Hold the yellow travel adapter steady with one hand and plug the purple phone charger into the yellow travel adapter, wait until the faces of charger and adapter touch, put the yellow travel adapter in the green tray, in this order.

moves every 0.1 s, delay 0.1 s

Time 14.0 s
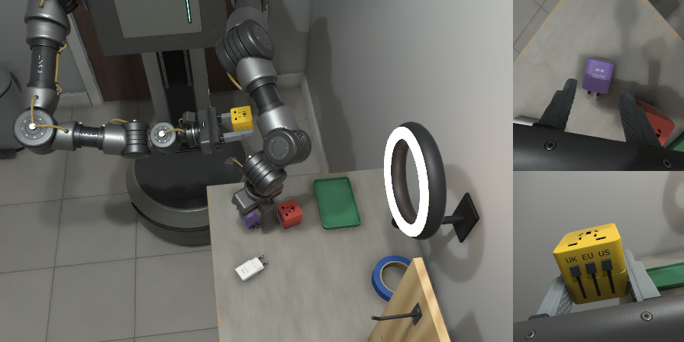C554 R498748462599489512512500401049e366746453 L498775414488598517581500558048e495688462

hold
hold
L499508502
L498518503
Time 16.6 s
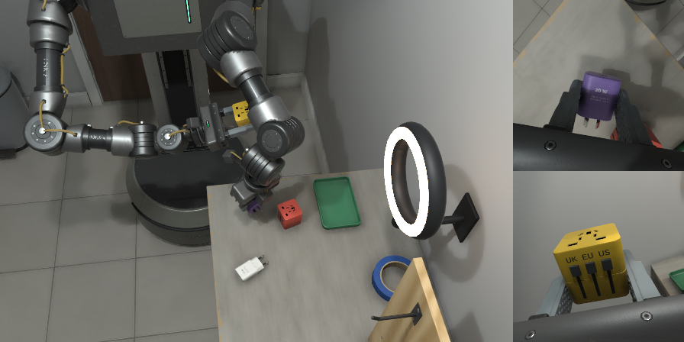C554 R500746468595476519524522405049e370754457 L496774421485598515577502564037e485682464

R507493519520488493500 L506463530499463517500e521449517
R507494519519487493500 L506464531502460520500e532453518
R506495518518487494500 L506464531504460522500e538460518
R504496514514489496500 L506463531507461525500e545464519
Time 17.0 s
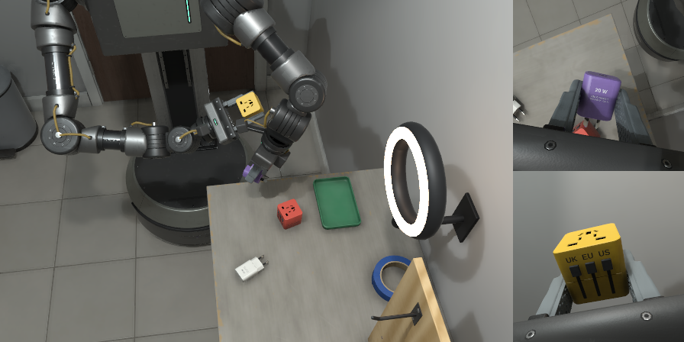C554 R503743476588461525542544421049e377762464 L499759433460592499535516592037e490662471

R502497509509493497500 L506462531509463526500e557464525
R501499505504497499500 L507462531511466528500e564467530
R501499502 L507461532513468530500e571472538
L508461532516470532500e571479541
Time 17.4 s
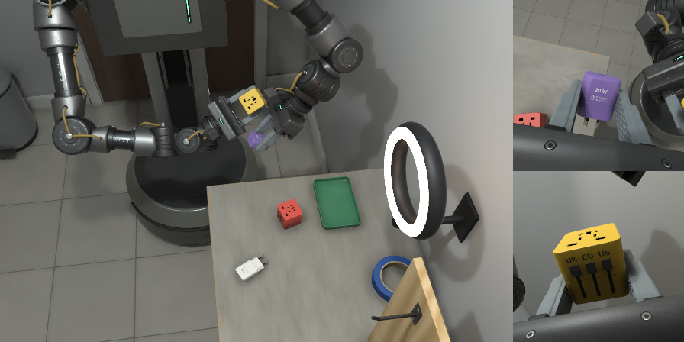C554 R504742480584453529553553434049e381767467 L501742447433570478472504596037e518644485

L508461531517472533500e574485548
L506464529517476532500e566493545
L503470527516481530500e557500541
L494485518512488523500e537508522
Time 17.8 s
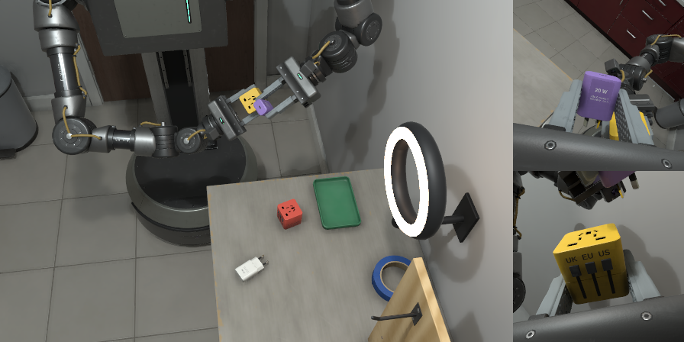C554 R504742480584453529552553433049e381766467 L504726460418543462446464576037e545640503

L486500509508493515500
R499500499 L481511502
L482515500501499502500e493514477
L487512501e491511479
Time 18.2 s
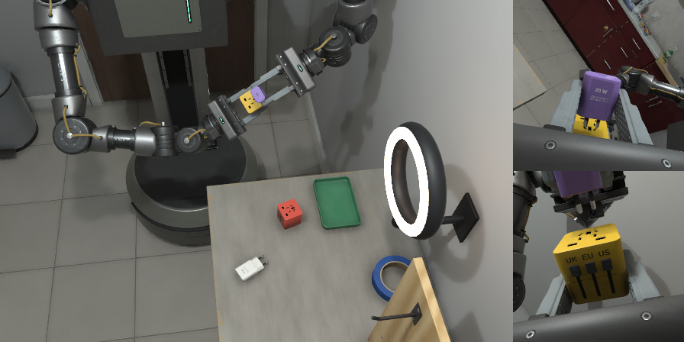C554 R504742480584453529552553433049e381766467 L499727463415531458448447567037e548646500

L494507502e495507488
hold
hold
hold
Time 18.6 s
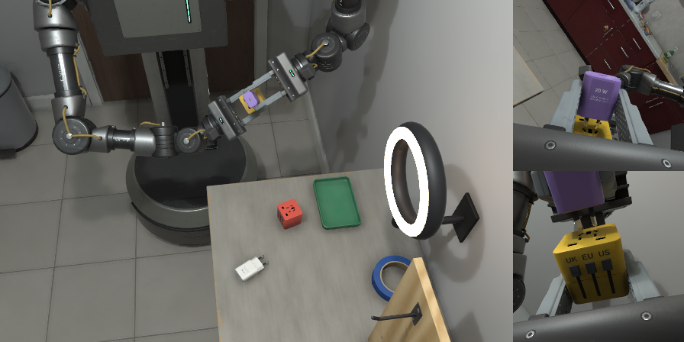C554 R504742480584453529552553433049e381767467 L496729464415531458448447566037e547648497

hold
L500500501
L501501502
L501502503
L501503503
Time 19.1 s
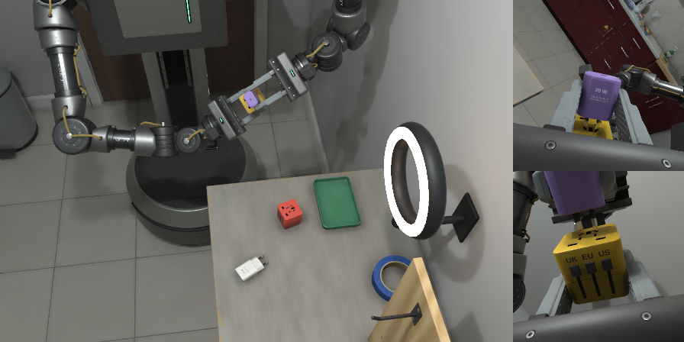C554 R504742480584453529552553433049e381767467 L497730464415531458448447566037e548648497

L501503503
L501503504
L501503503
hold
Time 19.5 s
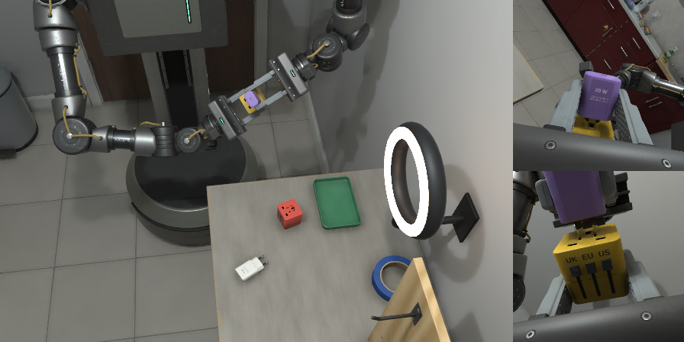C554 R504742480584454529552553433049e381766467 L497731465415531458448447566037e549649497

hold
hold
L501503503e504500503
L501505505e508502505
L502507507e510504505
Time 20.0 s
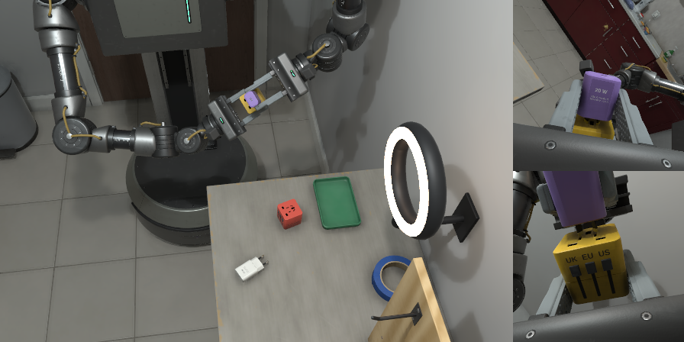C554 R504742480584454529552553433049e381767467 L497732466415531457448447567037e550650498

L503508508e510505504
R499498499500500499500 L502508508e508505502
L502509508
hold
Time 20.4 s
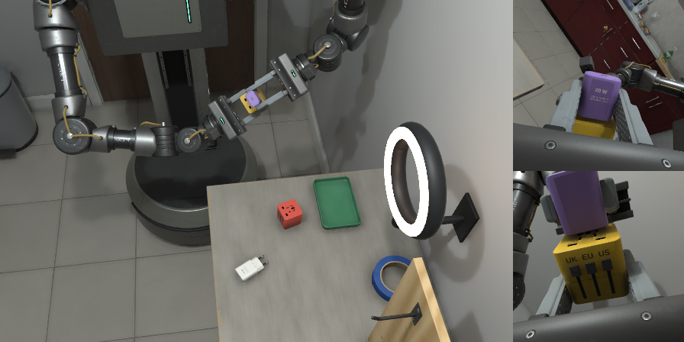C554 R504743481584454530553553434049e381766467 L498733468415529457448447567037e553652499

hold
L501502502
L500500500
L499497497
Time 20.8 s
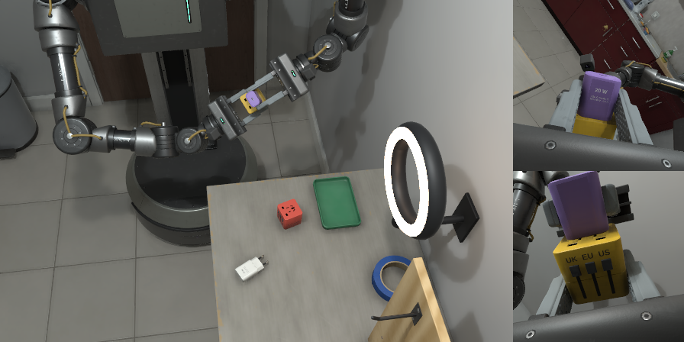C554 R504743481584454530553553434049e381766467 L498734468415530457448447567037e554652499

L499495496
L499496497
L500498498
hold
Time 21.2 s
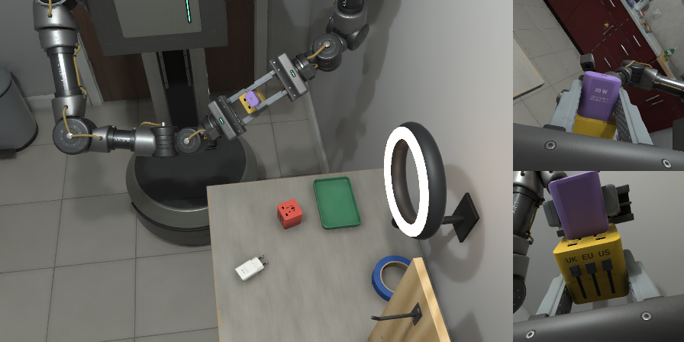C554 R504742480583453529553553434049e381766467 L497733467415531458448447567037e552650499

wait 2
L500500500
L501501501500499500535
hold
L501500501
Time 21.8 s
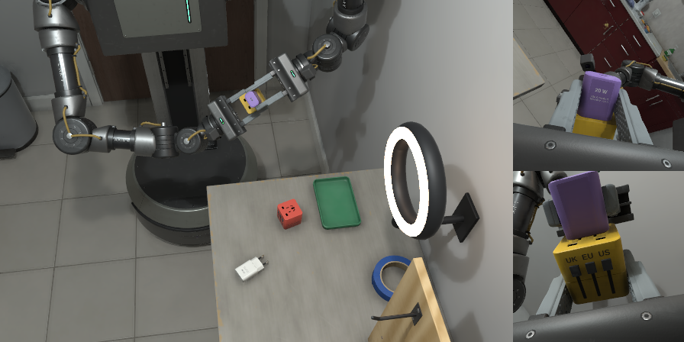C554 R504742480583453529553553434049e381766467 L497733467415531458447446566037e552651499

hold
hold
hold
L499500500500501499500
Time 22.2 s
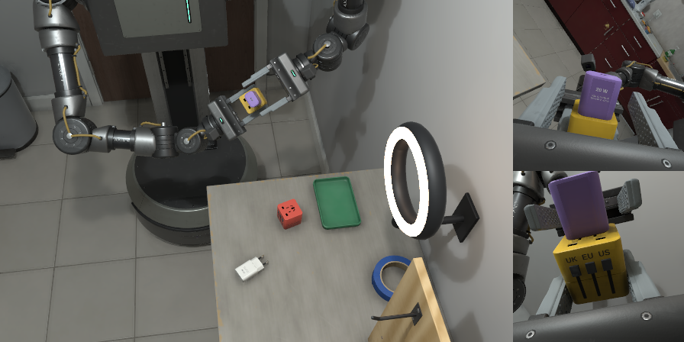C554 R504742480583453529553553434049e381767467 L498733467415531457447447566072e552650499

L500501501503504495500
L500503503507507491500
L498505505512512485500
L498507506515515481500
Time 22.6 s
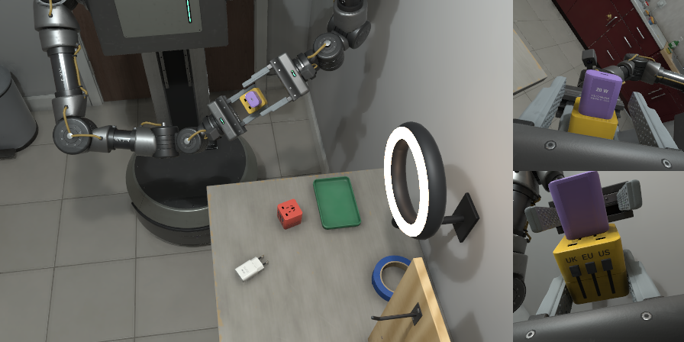C554 R504742480583453529553553434049e381767467 L498734468415541466447447566072e542643497

L499508506517517479500e430478484
L500508506517517478500e425488480
L500508506517518478500e427496481
L499508506517518478500e429505481
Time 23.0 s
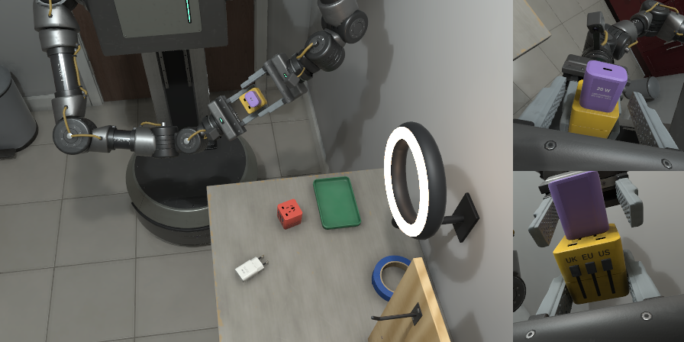C554 R504742480583453529553553434049e381767467 L498737471428569498447447566072e513637491

L499508507518517478500e434511483
L499508507517517479500
L500506505514514483500
L500504504510510488460
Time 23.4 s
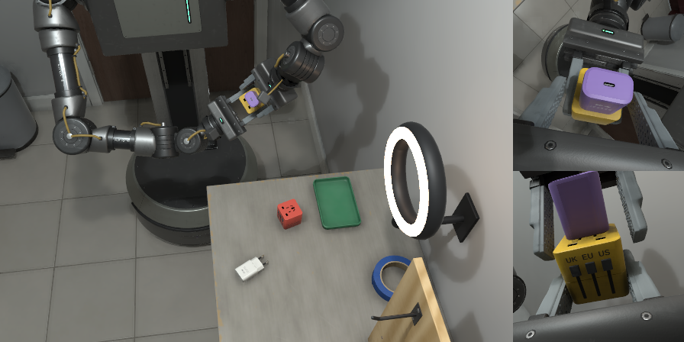C554 R504742480583453529553553434049e381767467 L497740473452583529447447566072e494641486

L501502502505505493460
L501501501501502497460
L500500501500500500460
L500500500500500500490
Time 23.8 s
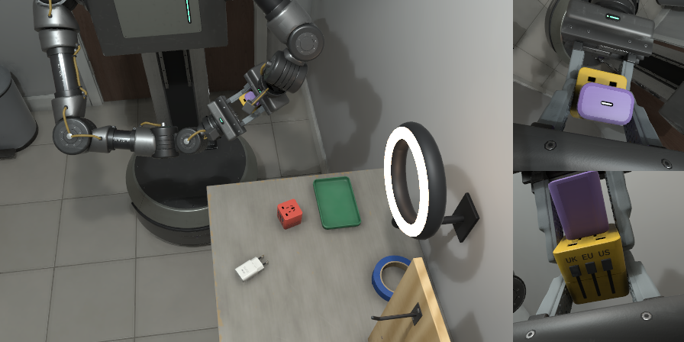C554 R504742480583453529553553433049e381767467 L497741474465585540447447566050e486643485

L500500500500500500490
L500500500500500500490
hold
hold
hold
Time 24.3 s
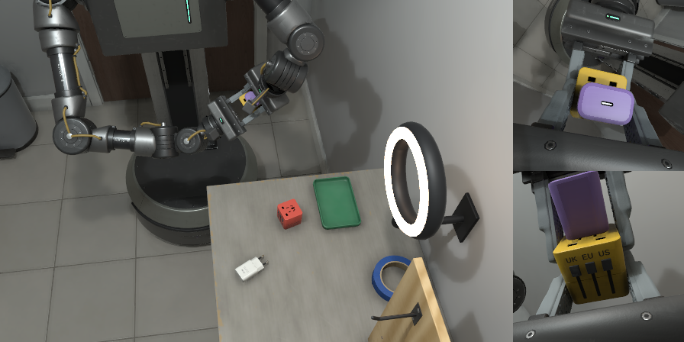C554 R504742480583453529553553434049e381767467 L497741474465585540447447566049e486643484

hold
R500499500500500500523
hold
hold
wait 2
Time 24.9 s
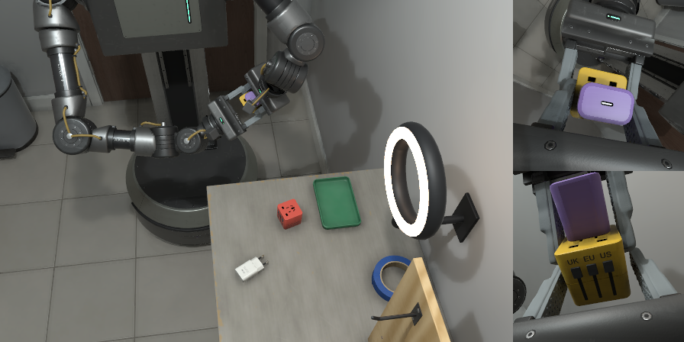C554 R504742480583453529553553434072e381767467 L497741474465585540447447566049e486644484

hold
R498502500 L501498500
R494504498 L503494499
R487507496 L509490495499499499500
R479511493 L516488490497497498500
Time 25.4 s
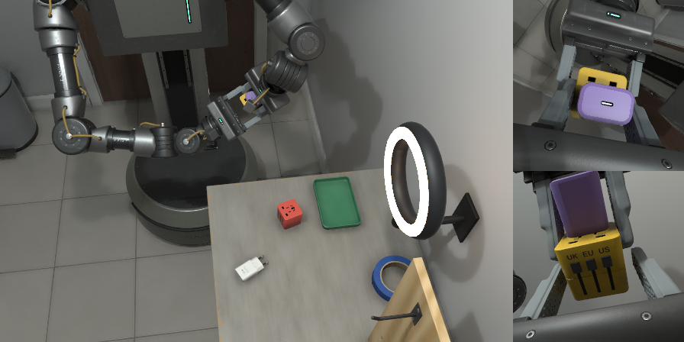C554 R503743479584453529553553434072e378767467 L498740474465585540447447566049e487642485

R474515491 L525495483493493496500
R472516490 L534508473488487492500
R476514492 L540520465484481490500
R482510494 L545527459481476489500
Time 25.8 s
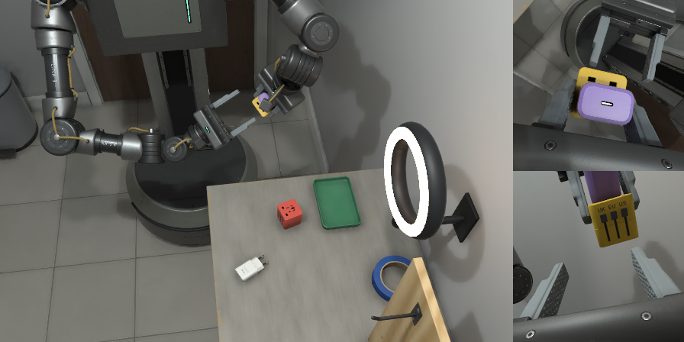C554 R492749476584453529553553434072e368768468 L510740465468591525434459564049e493643484

R490505497 L547530457478475489500
L549530457477474491500e514519484
L549529458477474493500
L548529458476474494500e520529480
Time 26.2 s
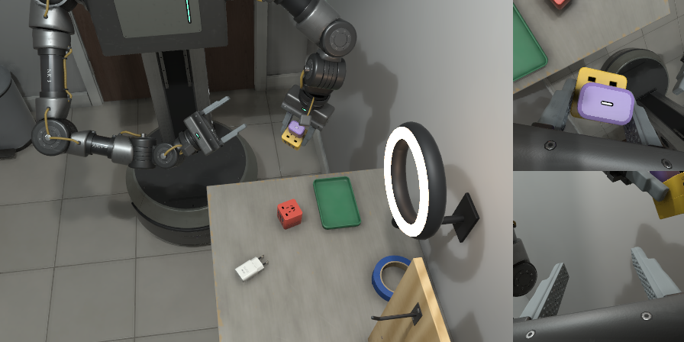C554 R488751474584453529553553434072e366769468 L529752448478597487411485544049e500650478

L547529458476475496500e518538476
L544528461477477498500e519542477
L536528468480482499500e518542480
L525530479486488499500e512541483
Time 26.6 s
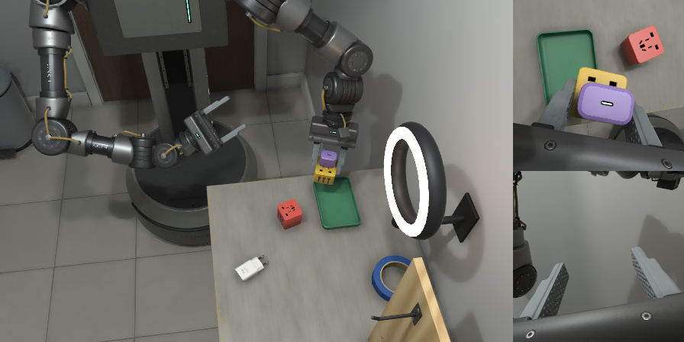C554 R488751474584453529553553434072e366769468 L545763433490589456402498517049e506662471

L513527489492493500500e507533487
L504521496496497500500
L500512499
hold
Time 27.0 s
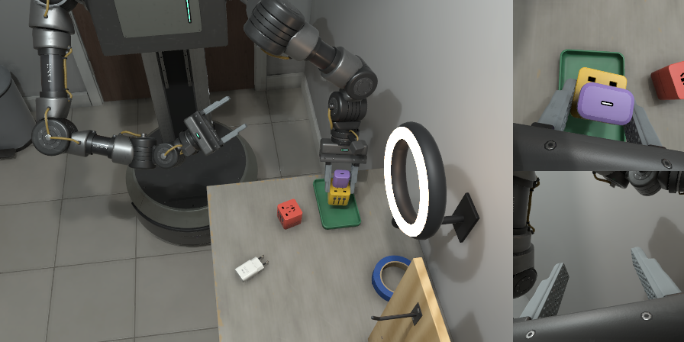C554 R488751474584453529553553434072e366768469 L553774426497582443400500506049e510676466

hold
hold
hold
L500504501
L500508501e497512496
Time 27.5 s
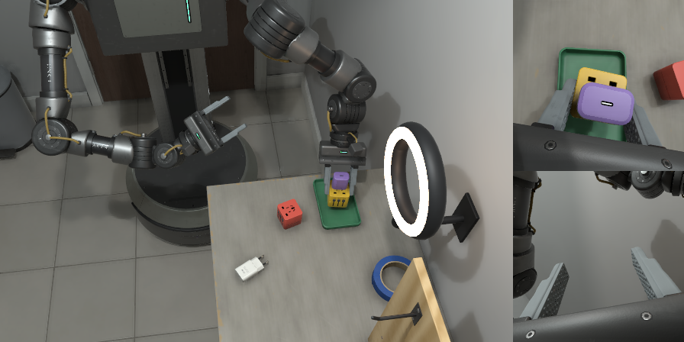C554 R488751474583453529553553434072e366769469 L552776427497582443400500506049e510676465

L500512500e495519494
L499513500e496517495
L500510500e499511497
L500506500
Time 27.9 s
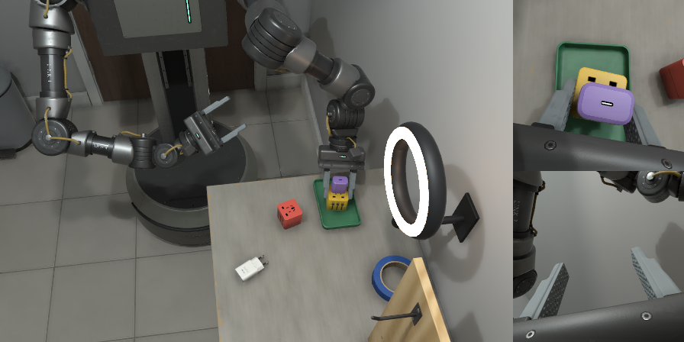C554 R488751474584453529553553434072e366769468 L552780427497582443400500506049e509682464

hold
hold
hold
L500501500500500500523
hold
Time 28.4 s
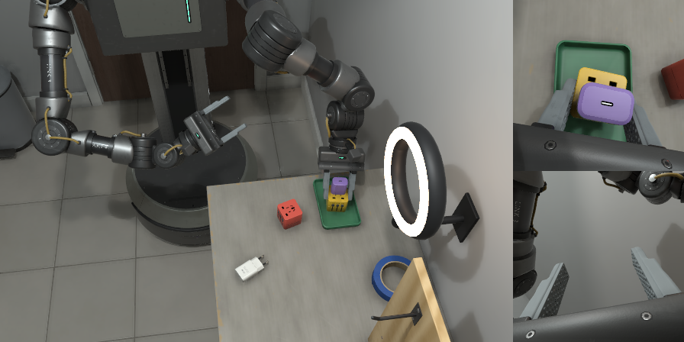C554 R488751474584453529553553434072e366769468 L552781427497582443400500506049e509683463

hold
hold
L500499501
L500495503
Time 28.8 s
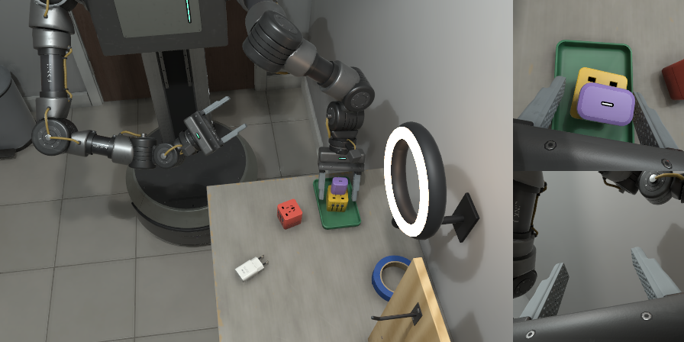C554 R488751474584453529553553434072e366769468 L552781427497582443400500506072e509684463

L500488505
L500478508
L500469511
L500462513
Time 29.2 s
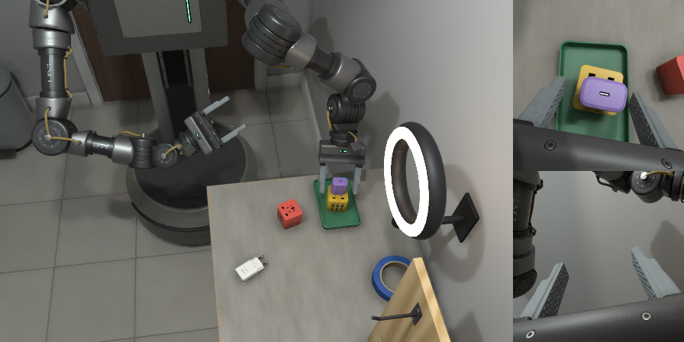C554 R488751474583453529553553434072e366769468 L553773430497582443400500506072e508677465

L501459514
L501461514
L500465513e498469514
L500474510
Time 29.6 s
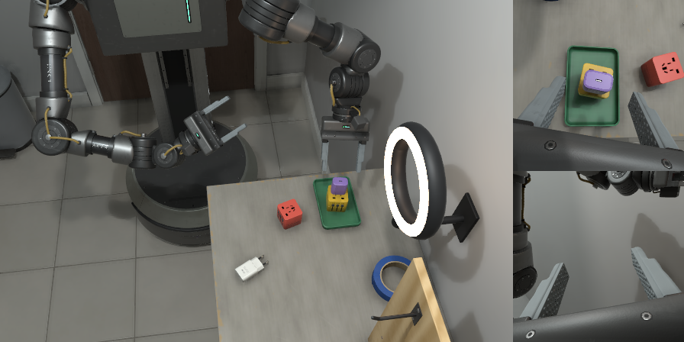C554 R488751474583453529553553434072e366769468 L553759435497582443400500506072e507667468

L500483506
L500492502
L501497501
hold
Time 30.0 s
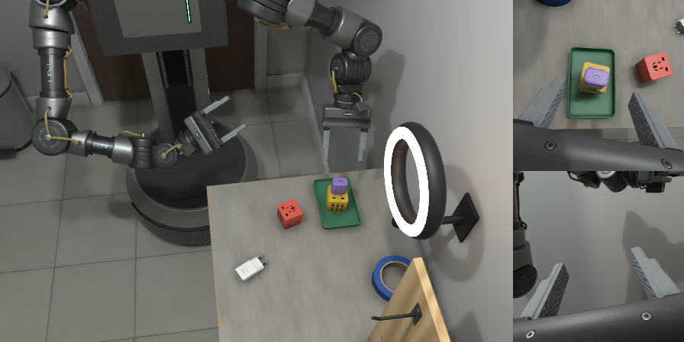C554 R488751474583453529553553434072e366769468 L553753437497582443400500506072e507660472

L500500500
hold
hold
hold
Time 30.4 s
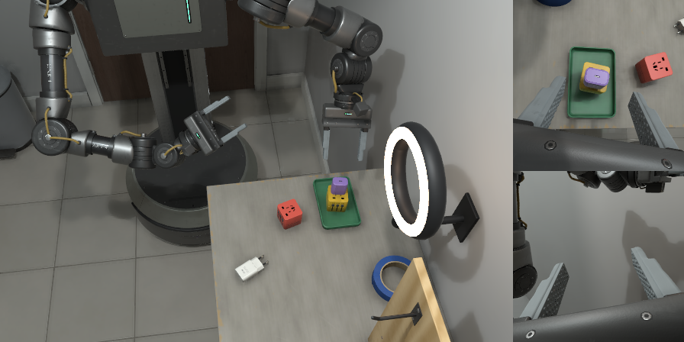C554 R488751474583453529553553434072e366769468 L553753437497582443400500506072e507660472

hold
hold
hold
hold
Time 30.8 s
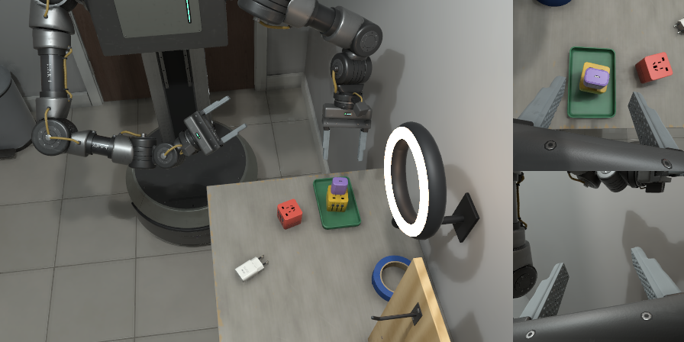C554 R488751474584453529553553434072e366769468 L553753437497582443400500506072e507660472

hold
hold
hold
hold
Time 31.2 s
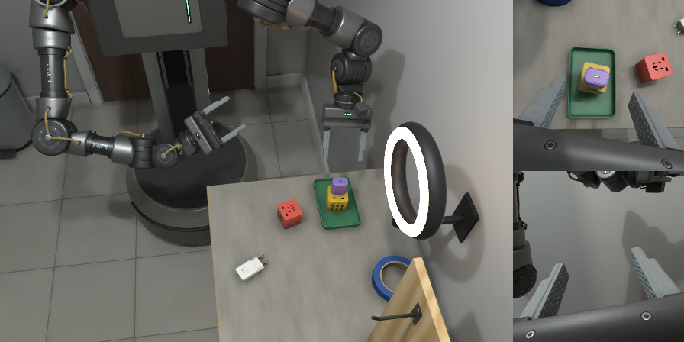C554 R488751474584453529553553434072e366769468 L553753437497582443400500506072e507660472

done
